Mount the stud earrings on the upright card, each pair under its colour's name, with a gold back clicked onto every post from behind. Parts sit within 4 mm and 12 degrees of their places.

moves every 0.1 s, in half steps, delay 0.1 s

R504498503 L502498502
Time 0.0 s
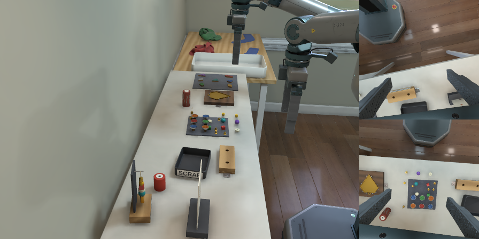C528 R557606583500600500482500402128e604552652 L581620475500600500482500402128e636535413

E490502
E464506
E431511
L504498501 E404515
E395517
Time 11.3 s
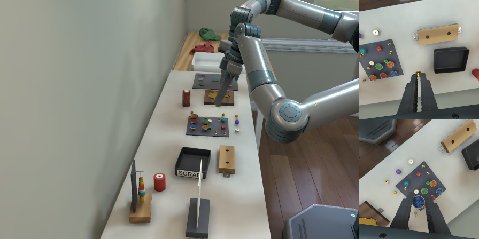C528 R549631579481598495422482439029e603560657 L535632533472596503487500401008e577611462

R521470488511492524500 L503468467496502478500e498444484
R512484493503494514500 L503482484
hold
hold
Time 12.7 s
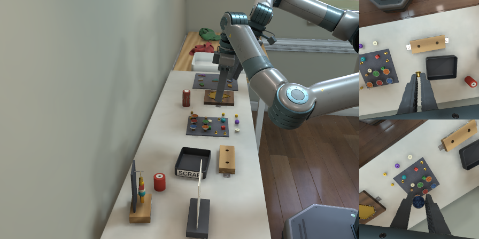C528 R552625576466594501430476433029e605552655 L535626526487599501486500401008e577599458

B504513502
B508524503
L500500494502500499500 B512535504
B515545506
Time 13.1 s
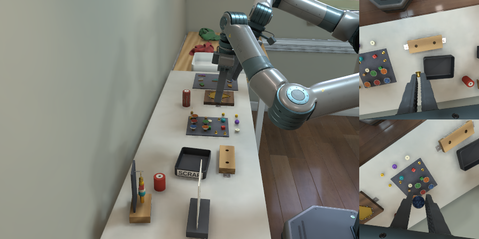C528 R551625572466594500430475433029e602552650 L533626522487599501487499401008e575599453

B517552507
R502498495502500499500 B518558508
B520563508
B521567509
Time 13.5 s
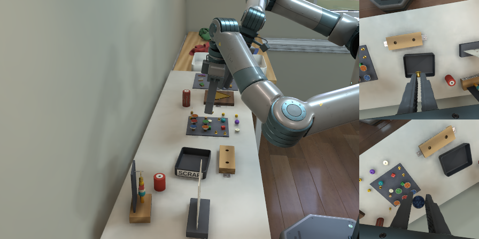C528 R539625549467594500431476432029e590552629 L523626499488599501489500401008e567599431

R502498499 B521568509
B521567509
B521564509
B519560509
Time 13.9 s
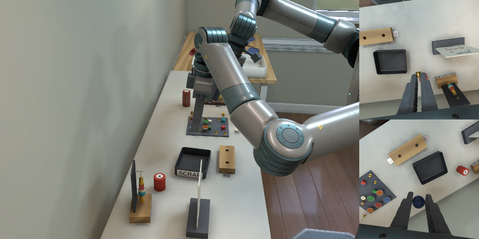C528 R526625519467594500433476430029e575552600 L511626468488599501491500400008e556599402

B517555508
B515548506
B513539505
B509529504
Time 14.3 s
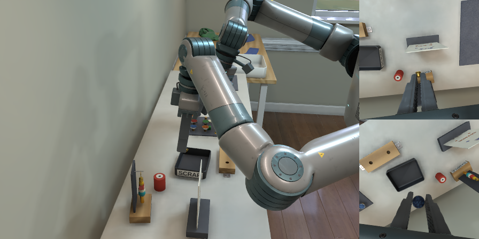C528 R516625494467594499435476428029e562552576 L502626442488599501493500400008e548599378

R502498506498500501500 B506518503
hold
hold
hold
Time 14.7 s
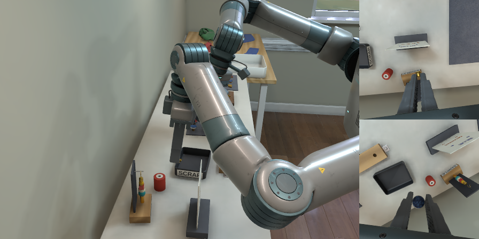C528 R512625484467594499435476428029e558552567 L498626433488599501494500400008e545599369

hold
hold
hold
hold
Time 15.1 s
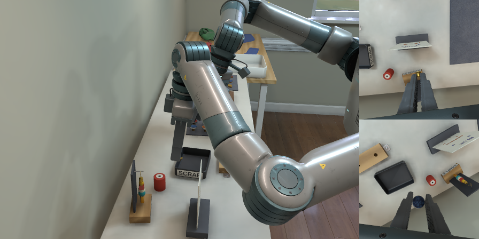C528 R512625485467594498435476428029e558552567 L499626434487599501494500400008e546599369

R505498503
hold
hold
hold
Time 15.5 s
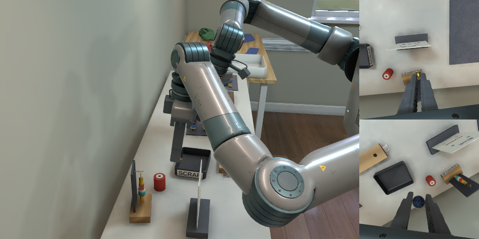C528 R512625485467594498435476428029e558552567 L498626433488599501494500400008e546599369

hold
R517502479502496508500 L504508501500500492500e497492505
R533506455507492517500 L504518501499502482500e495480505
R551512430511486526500 L506530500498502471500e491472513
R561516415515484531500 L505538496497502466500e489476520
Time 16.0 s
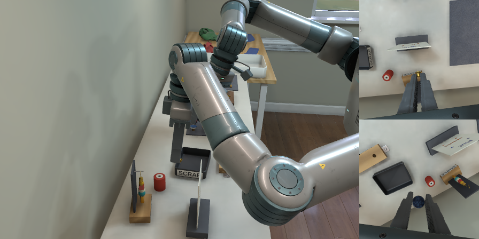C528 R514625482464593499437475427029e557551565 L499627434491600501494500400008e545598369

R564518401518482534500 L507544496498502461500e487480527
R564522395518480536500 L508548498497502459500e484480533
R557526391519478538500 L510550499496502457500e481484543
R550532389519478540500 L510550499496504455500e479486551
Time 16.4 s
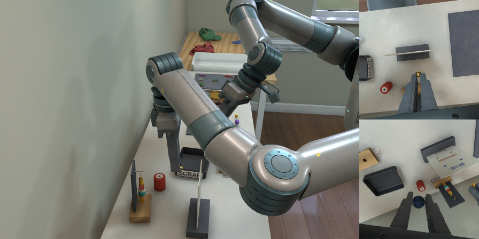C528 R523629467447585503450471419029e555547546 L499634433513599499492500400008e544594372

R538538390518478541500 L512550499496504455500e475492561
R524542392518478541500 L512548499496504455500e475490567
R507544398515478539500 L516546498495502458500e476486569
R495546408515478537500 L518544497496502462500
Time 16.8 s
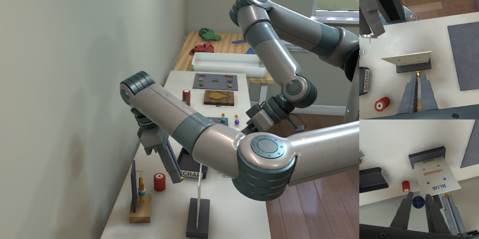C528 R529634449429570504467471410029e556548518 L501643432538593497490500400008e540592380

R486542421512480534500e510564395 L518536499495502468500e482482563
R482538434510482530500e501578427 L516530500496502472500e485484558
R485528452506484523500e492574463 L515520500497502480500e489482549
R488518470502488516500e489560484 L508512500499500488500e491492536
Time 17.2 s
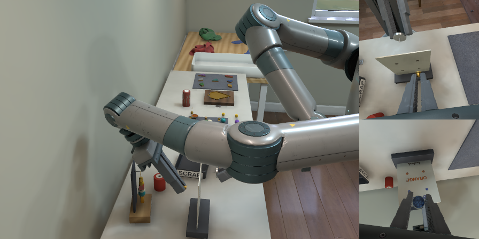C528 R528642435416555500482474405029e558557499 L503650432556583494489500401008e537589390

R496508485499492511500 L506504500498500494500
hold
R502500499 L504498501
hold
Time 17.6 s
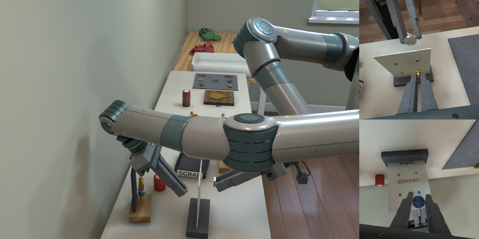C528 R526645431412548496490473404029e556564496 L504652432561579493489500401008e537588393

hold
hold
hold
R496510499 L507498502
R488524495e489540505 L509498502e500494506
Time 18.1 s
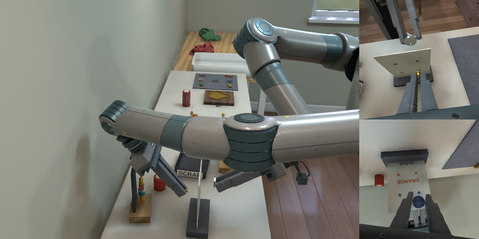C528 R526645431412548496490473404029e556564496 L504652432561579493489500401008e536588393

R481534493e484560511 L511498501e497490503
R481534493502500499500e484560511 L510496499e499486504
R481526497 L513496501e498490501
R483516498 L515496500e499490498
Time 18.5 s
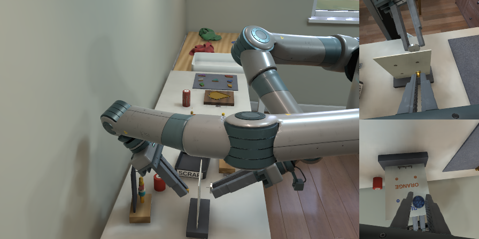C528 R523650429412548496490474404029e555571497 L505652432561579493489500401008e537586393

R486506502 L516496500e499486498
R490500503 L516496498e499486498
R492498502 L515498500502500499500e500486500
R492498502 L513498501e501486502
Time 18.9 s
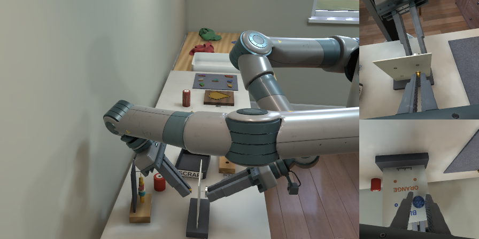C528 R520652429412548497490474404029e554573498 L507652431561579493489500401008e537583391

R490498503 L511498501e499488504
R490498503 L509496502e498490507
Le498496507
R499498502
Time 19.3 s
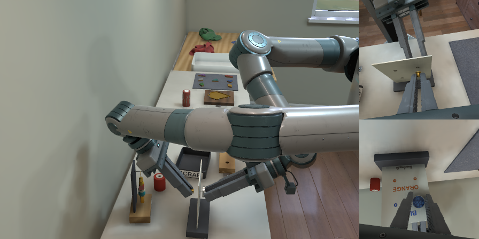C528 R519652429412548497490474404029e554573499 L508652431561579494489500401008e538580390

hold
hold
hold
R501498502 L506498500
R499498502 L508498500
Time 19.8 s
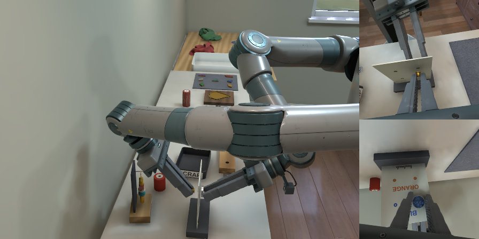C528 R518652429412548497490474404029e554573499 L509652431561579494489500401008e538579390

R497498503 L508498500
R497498503 L508496500
L510496499
R499496502 L515496500
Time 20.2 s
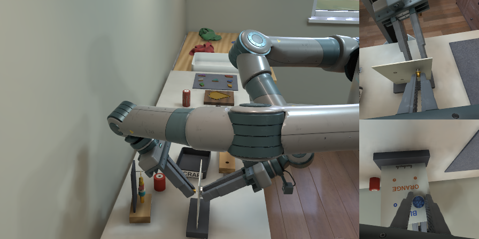C528 R517652430412548497490474404029e554573499 L509652431561579494489500401008e538579389

R496496501 L516498500
R492496502 L518498499
R492498502 L516498500
R489498505 L517498502
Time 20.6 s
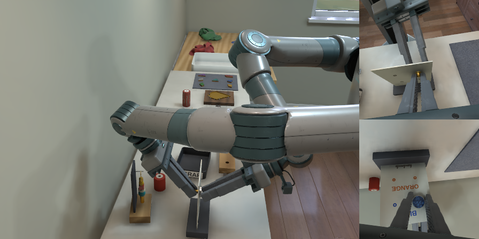C528 R517652429413549496490474404029e554573499 L511652430560580494489500401008e538579387

hold
hold
R495496504499502502500 L509498502
R499496504 L505498503
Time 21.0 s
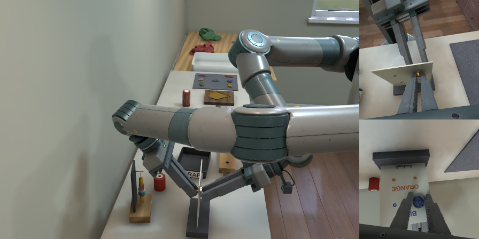C528 R517652429413549496490474404029e553573499 L511651430560580494489500401008e539578386

R501496504 L501500502
R503498503 L499500502
R505496503
hold
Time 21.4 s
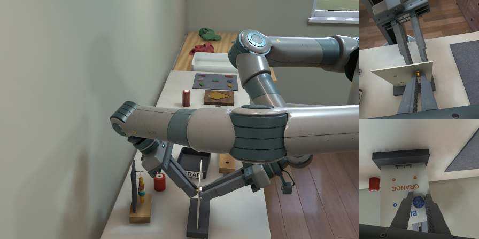C528 R517652429412548497489474404028e553573499 L511651431561579494489501401008e538579387

hold
R502498501 L502498501500500500500
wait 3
R502498501500500500510 L502498501500500500510
R502498501500500500508 L502498501500500500507
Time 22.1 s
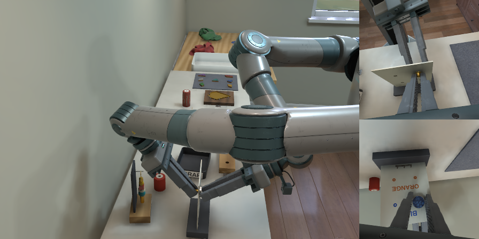C528 R517652429412548497489474404028e554573499 L511652431562579494489501401008e538579387

hold
hold
hold
hold
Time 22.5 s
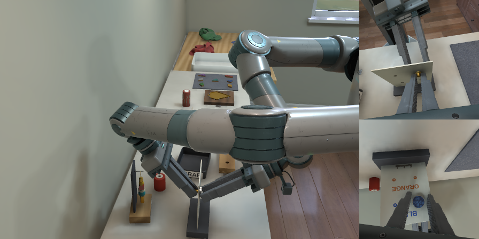C528 R517652429412548497489474404036e554573499 L511652431562578494489501401015e538579387

hold
R513496501 L493494504499502502500
R528496503 L479492506
R538500525499500496500 L469484517500504506500
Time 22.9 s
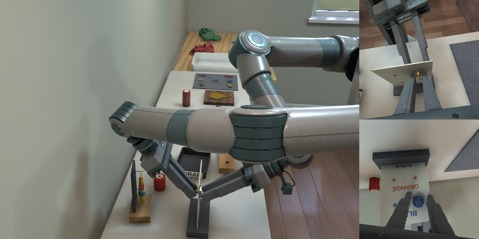C528 R517652429412548497489474404036e554573499 L511651431561579493489501401015e538579387

R541504557497498490500 L468478527501506512500
R537506596498496484500 L473470545502512522500
R532508622495494481500 L479464558504516528500
R530510637495494474500 L487458572506520536500
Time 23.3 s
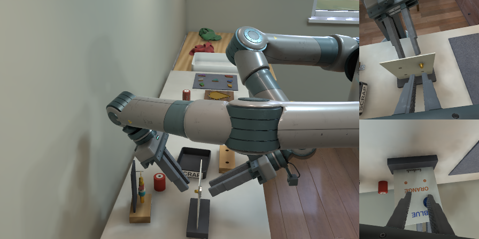C528 R523653438415553495489473404036e552572504 L505648435555583492485500401015e537578392

R525512643492494471500 L493456579508522537500e507442510
R521514644493494467500 L501454587511524540500
R517514645492494465500 L511454592511526540500
R515514645494494462500 L523456599514526542500
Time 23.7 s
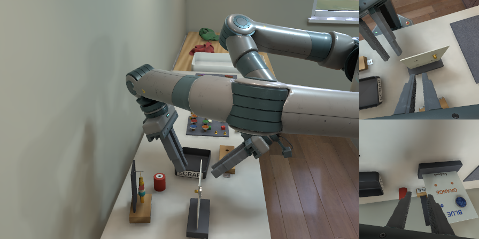C528 R527655461425565489489471405036e548568530 L504642448535593490472500404015e538568394

R513514644494492462500e539470709 L533460603516526541500
R511512644493492460500e559466704 L541464605518526541500
R509512645495492458500e575462695 L548468607519526538500
R507510645495492458500e587460679 L556476611521526538500
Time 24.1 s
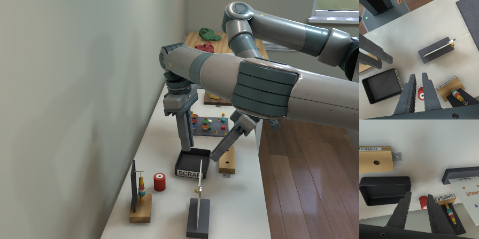C528 R529658485441579484486471405036e553563564 L508635464511599494458499409015e540559393

R507510643496492457500e593458657 L559480614523526537500
R502506643497492457500e594478644 L562490618525526537500e503476526
R500504641498492457500e592502630 L561498622526526534500e498484536
R495500638498492457500e583526618 L558510627526526534500
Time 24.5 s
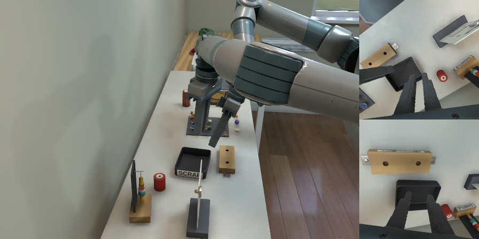C528 R529660509462591480484472405036e568557591 L517633483489599506445499416015e542554396

R494498635498490457500 L556522634526524532500
R489496625501490458500 L550530636527522530500
R488494615501490458500 L546538637526520526500
R485494604501490460500 L540542636525520524500
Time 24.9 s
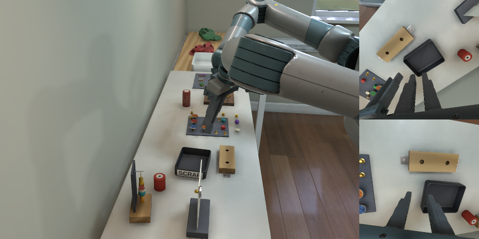C528 R527660531486597478482476405036e581560609 L526637505473594522435499424015e540553406

R484492594502492462500 L538544637525518524500e485550595
R484494583504492463500 L536546637525518524500e488558599
R482494578504492463500 L534546636525516522500e492564600
R482496569505492465500 L531548635522514521500e495576601
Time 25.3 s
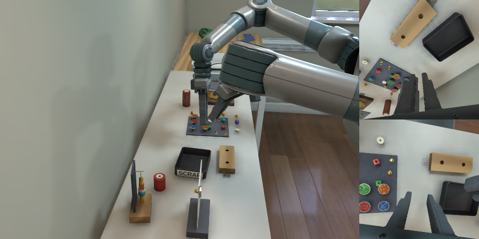C528 R524659547508597479482481404036e582565612 L532644528464586537427500431015e538560421

R482500563505492467500 L529548635522514519500e498584598
R484506556506492469500 L527550636522512519500e505586602
R485510552508490471500 L525550636521512517500e511592599
R488518547507490473500 L525550634521510517500e520590602
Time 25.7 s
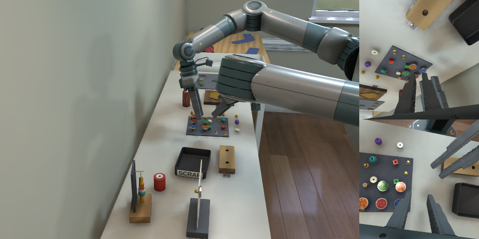C528 R521659557527595482483486402036e576568607 L536652550459577550422500437015e538572438

R488522541508490475500e452554453 L522552633521508515500e527592598
R491530534508492477500 L522552633518506514500
R493532529509492481500 L522552631516506512500
R494534524508492483500 L521552627513504511500
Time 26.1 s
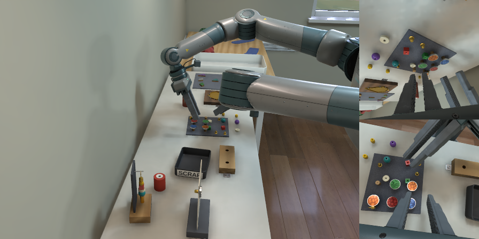C528 R519663564541590487487492401036e569575600 L540661573457568559419500441015e541586455

R497530519509492487500 L519550619511504509500e554600589
R497524513509494489500 L514540596e549588572
R500516508509494493500 L511528570e538574546
R501508504507496496500 L504516536e523552525
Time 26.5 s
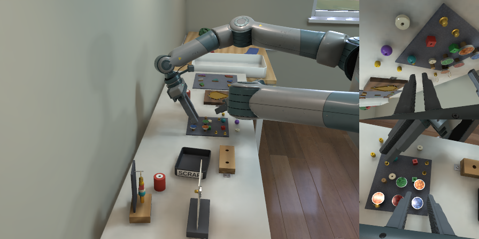C528 R518669568549587493490497401036e564581593 L544669592455562564418500443015e549600470

L500508515502498501500e513534511
hold
hold
L501498498
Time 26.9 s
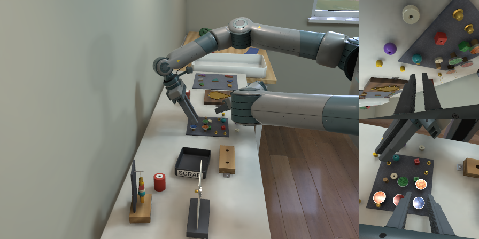C528 R518669568550586495492500400036e562582591 L544670595455562564418500442015e552607473

R501498498 L501498498
hold
hold
R503496495 L500498494
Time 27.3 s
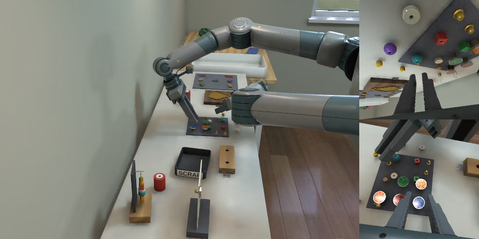C528 R518669568550586495492500400036e562582591 L544670595454562564418500442015e552607473

R502496493
L500498494
hold
hold
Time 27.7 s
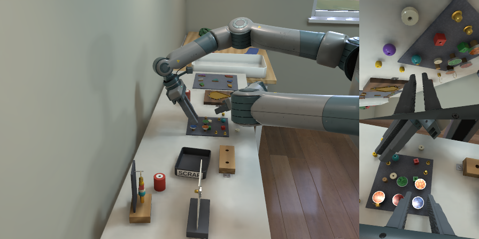C528 R518669568550586495492500400036e562582591 L544670595454562564418500442015e552607472

hold
hold
L501496498
hold
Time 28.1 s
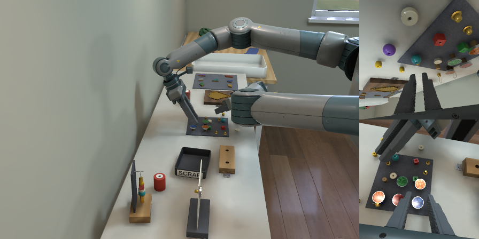C528 R518669568550586495492500400036e562582591 L544670595454562564418500442015e552607472

hold
hold
hold
hold
